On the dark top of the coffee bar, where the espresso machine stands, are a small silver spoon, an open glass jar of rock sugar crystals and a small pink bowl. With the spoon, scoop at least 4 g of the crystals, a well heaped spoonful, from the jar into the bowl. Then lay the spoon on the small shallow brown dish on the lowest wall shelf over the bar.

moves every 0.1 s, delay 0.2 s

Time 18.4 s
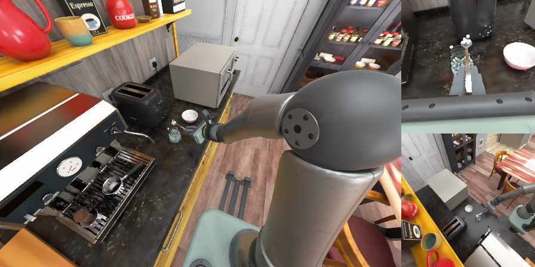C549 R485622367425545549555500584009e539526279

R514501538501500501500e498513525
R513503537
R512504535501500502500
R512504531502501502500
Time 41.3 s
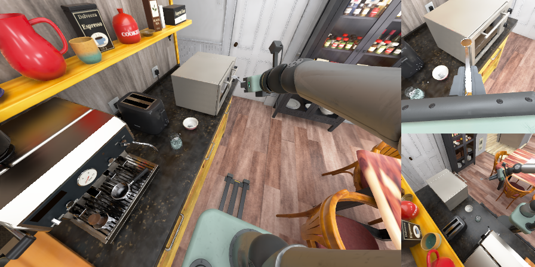C549 R544570375473554579594500533009e553518241

B530499533
B536498540
B542496545
B548494551
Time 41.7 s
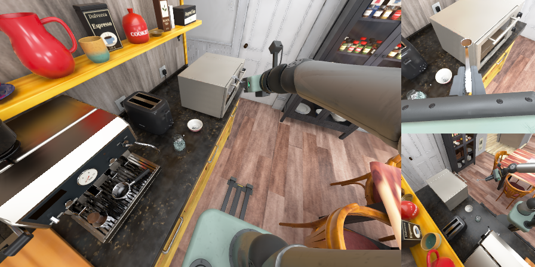C549 R544570375473554579594500533009e553518241

B553491556
B557489560
B560486563
B562481566
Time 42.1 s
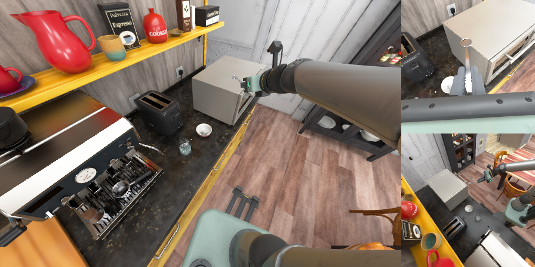C549 R544570375473554579594500533009e554518244

B564477568
B564473569
B563469569
B560467569
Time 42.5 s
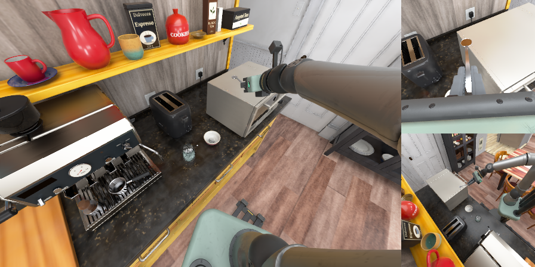C549 R544570375473554579594500533009e555518243

B557465568
B553463565
B548462563
B543463559
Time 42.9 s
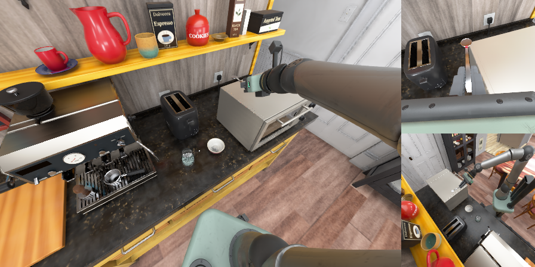C549 R544570375473554579594500533009e556518243

B537464554
B531467549
B527470543
B522473537
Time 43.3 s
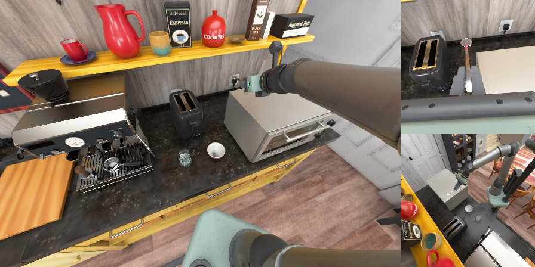C549 R544570375473554579594500533009e552518241

B517478531
B512483524
B507489516
B503496509
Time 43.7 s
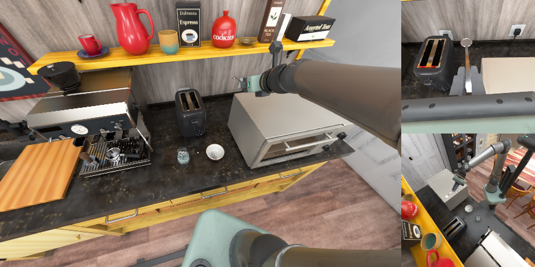C549 R544570375473554579594500533009e553518240

hold
hold
hold
hold
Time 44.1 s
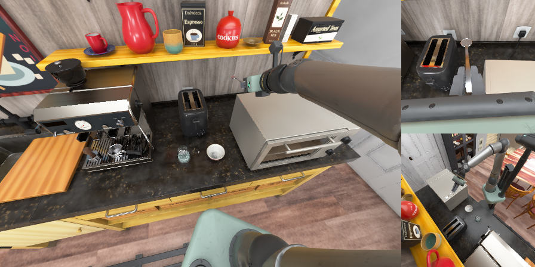C549 R544570375473554579594500533009e553518241

hold
R505489514500504500500
R509477528500509500500
R510474534500511500500
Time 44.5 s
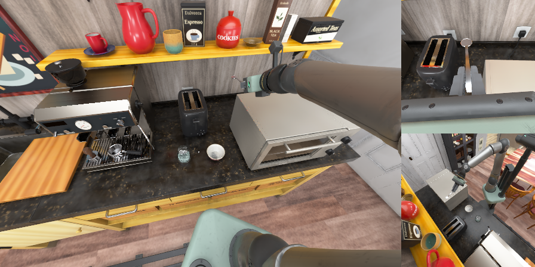C549 R544570376473554580595500532009e552518243

R511474534501511500500
R513475536501510500500
R513477538500509500500
R515480539500508500500
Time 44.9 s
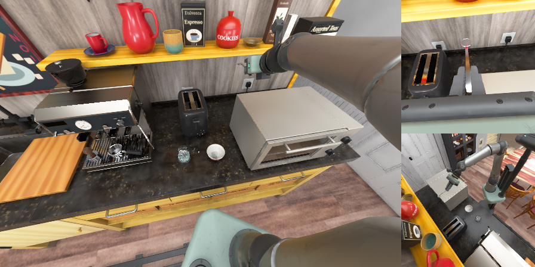C549 R549558391486554583599500517009e548519255

R517482541501507500500
R519486543501506500500
R519490543501504500500
R520492541501503500500
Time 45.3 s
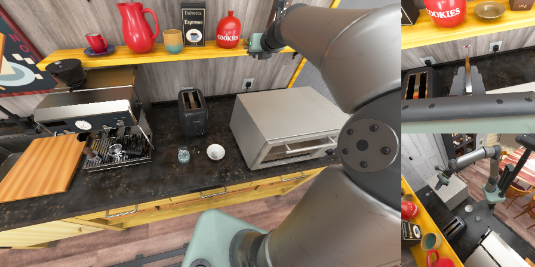C549 R556550409496555584600500505009e546523273

R519493538
R517495535501501500500
R516496532501501500500
R516497529500501500500
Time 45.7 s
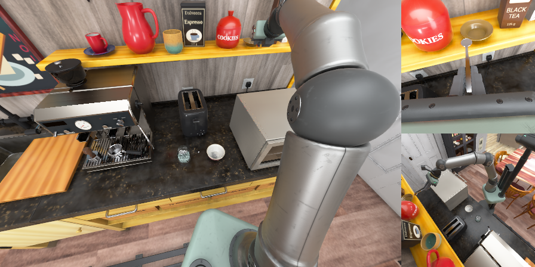C549 R565546429499555584600500501009e547532293

R514498526500501500500
R508499515
R502499504
hold
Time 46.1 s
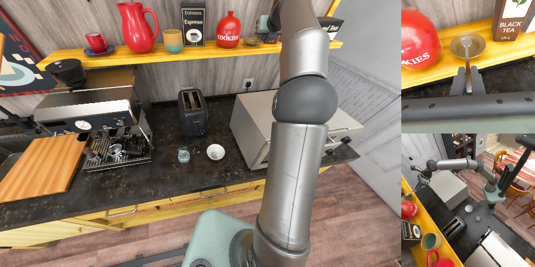C549 R570546439500555583600500500009e551542306

hold
R499506507
R498511512499500500500
R498514514498500500500
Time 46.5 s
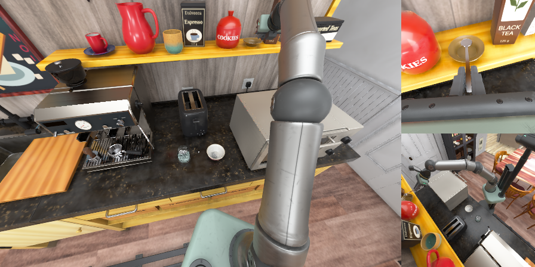C549 R570546441500555584600500500009e551543308

R499512512498500500500
R499510510498500500500
R499510510498500500500
R500508508498500500500
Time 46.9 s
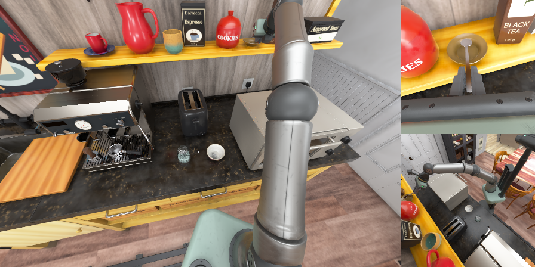C549 R569552446500557582600500500009e553551315

R500506506497500500500
R500505504
R500505503498500500500e510522513
R499500499e509519511
